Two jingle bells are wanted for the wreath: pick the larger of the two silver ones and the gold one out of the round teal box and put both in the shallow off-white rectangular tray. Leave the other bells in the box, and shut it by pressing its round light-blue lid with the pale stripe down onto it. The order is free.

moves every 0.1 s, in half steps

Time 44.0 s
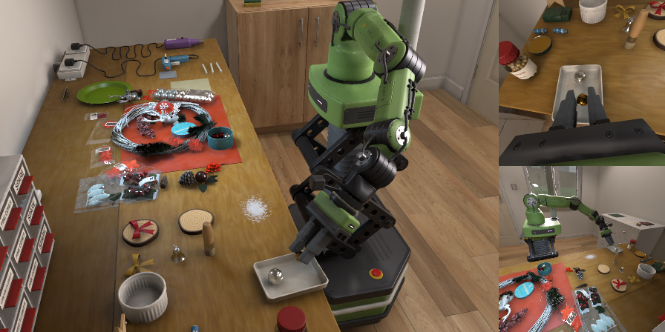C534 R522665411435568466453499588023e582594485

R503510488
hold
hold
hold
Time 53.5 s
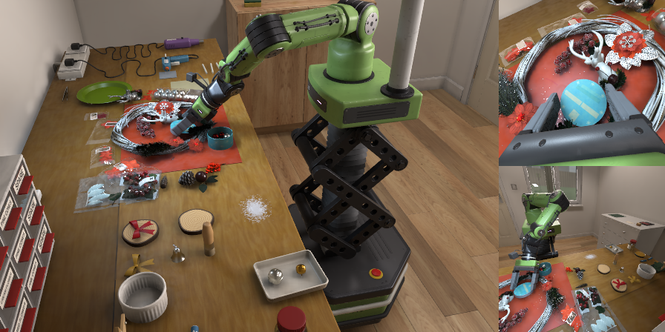C534 R444669562426565517522500598080e512584514

R492488498505500525500
R485488500504500516500
R481478501
R484464504
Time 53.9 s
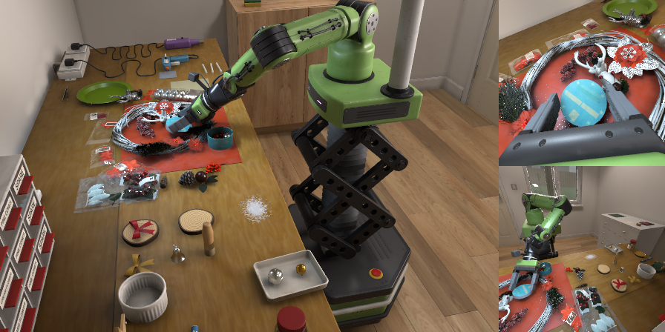C534 R441666562420558518522500597080e515590510

R493442502501500498500
R507428498499500496500
R534440485497500491500
R559464471496500484500
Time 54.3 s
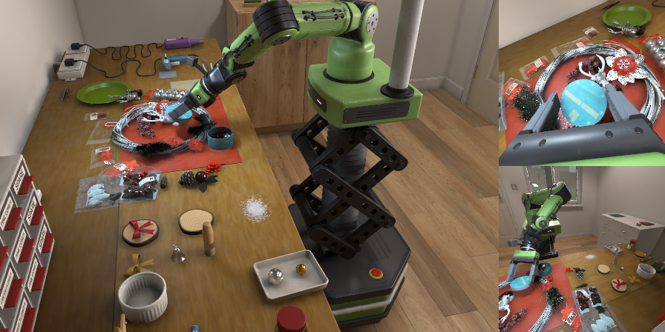C534 R444654560423561518522500597080e516575511

R574484461495500482500e540442478
R579496459496500480500
R581502459496500480500
R581504457494500479500
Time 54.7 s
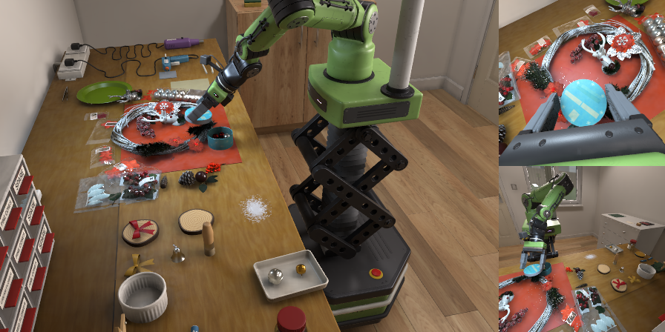C534 R460653551432572516522500598080e524565507

R579504459494500479500
R574508461496500480500
R554516472498500487500
R529520486498500493500
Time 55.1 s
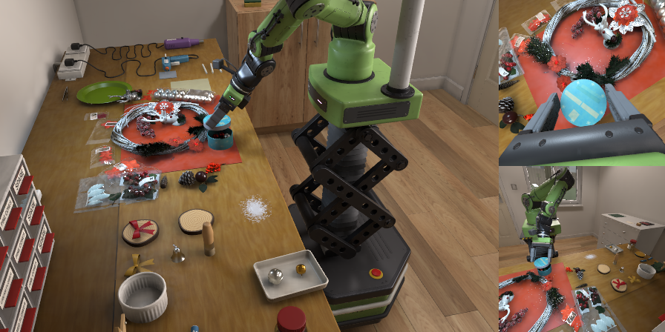C534 R472655545440579514522500598080e532558504

R511514497
R504504501
hold
hold
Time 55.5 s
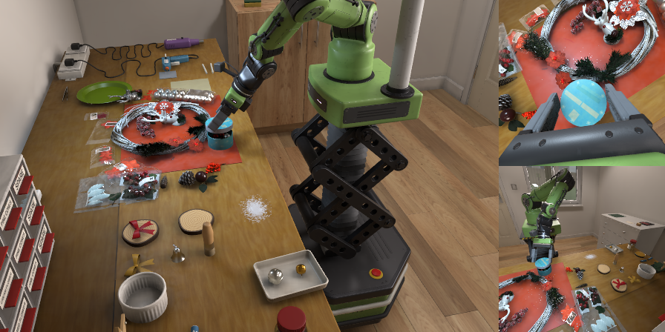C534 R474657544441580513522500598080e532560504

hold
hold
R502498501
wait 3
R501508502
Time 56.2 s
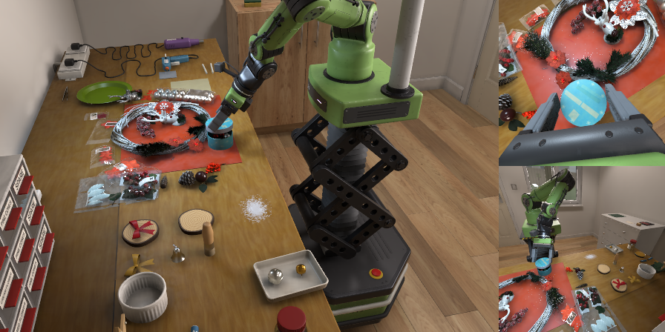C534 R474657544441580513522500598080e532560504

R501518502501500498500
R501522502
R503520503502500501500e503532484
R503516503e501530488
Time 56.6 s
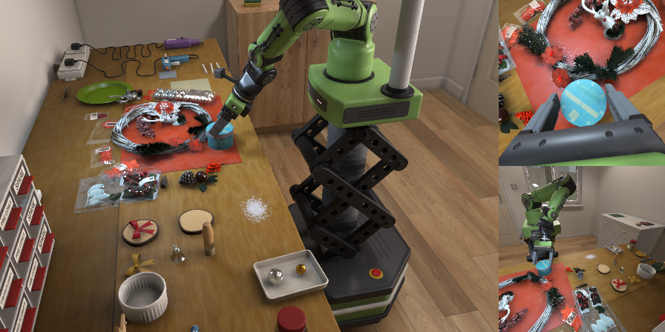C534 R474661544442580514522499598080e531565502

R502514501e500522492
R502512501e500516494
R501518502e497520495
R501518502e497520495
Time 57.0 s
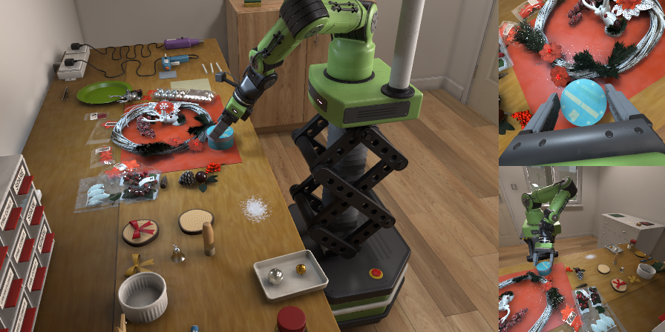C534 R474665544441580514522499598080e531568501

R501510502e499514498
R502508501e499514498
R501510502e499516496
R501510502e499514496
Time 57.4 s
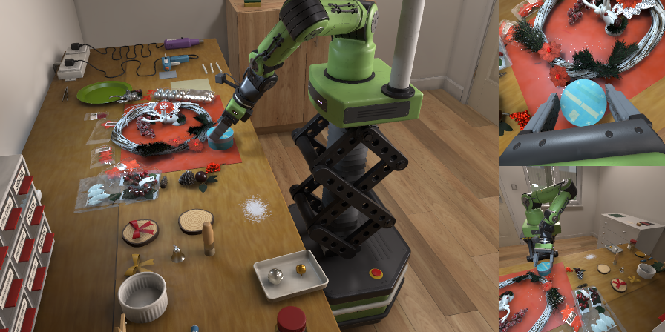C534 R474665544441580514522499598080e531570500

Re499512498
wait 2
R502506501
R502502501501500498514
hold
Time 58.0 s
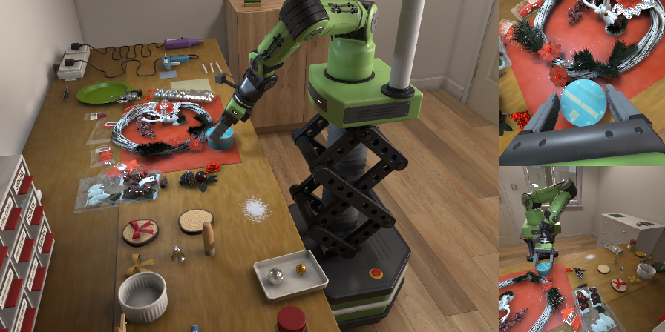C534 R474665544441580514522499598080e531570500

hold
hold
hold
hold
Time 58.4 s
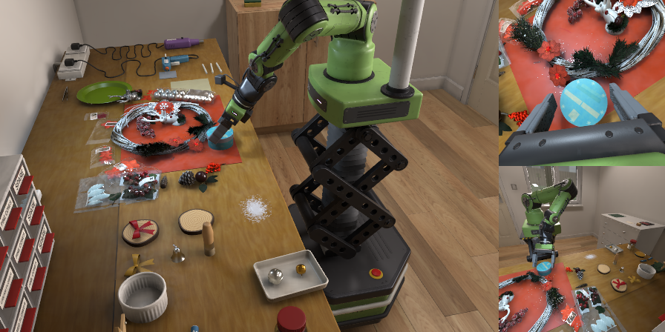C534 R474666544442580514522499598094e531570500

R501492502
R501480502
R501462502499500502500
R501436502500500506500
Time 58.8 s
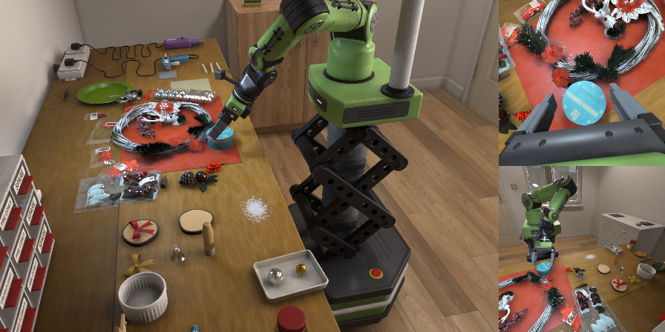C534 R474661544441579514522499598094e531566501

R501412502502500509500e537428509
R501400502502500513500
R502402501504500516500
R501422502504500514500
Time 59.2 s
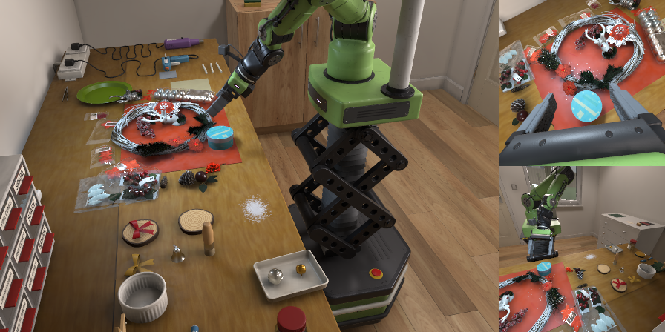C534 R474642544434573515522499598094e540551503

R499446502503500511500
R499472502
hold
hold
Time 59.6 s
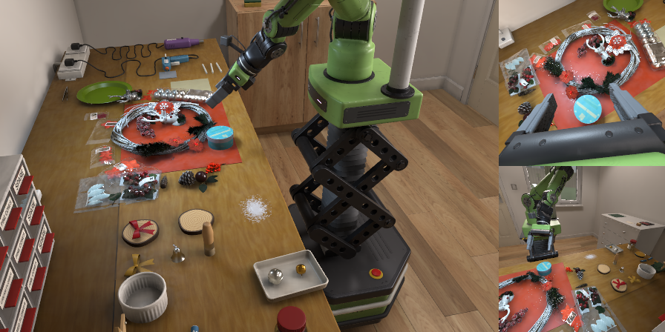C534 R474637544431571516522499598094e545546504

hold
hold
hold
hold
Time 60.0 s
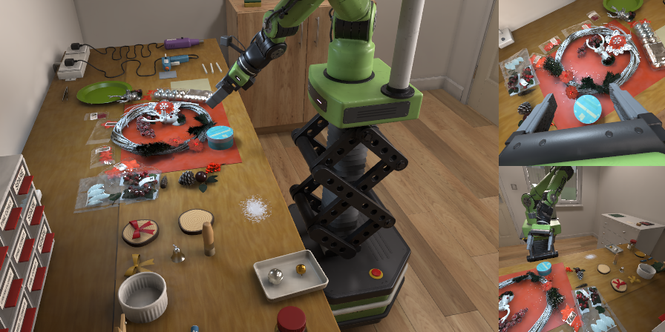C534 R474637544431571516522499598094e545547504

hold
hold
hold
hold
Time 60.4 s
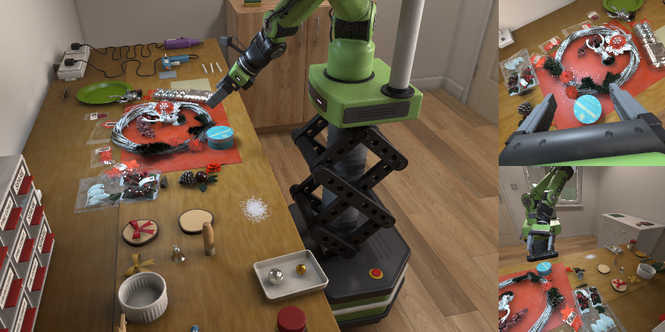C534 R474637544431571516522499598094e545547504

done
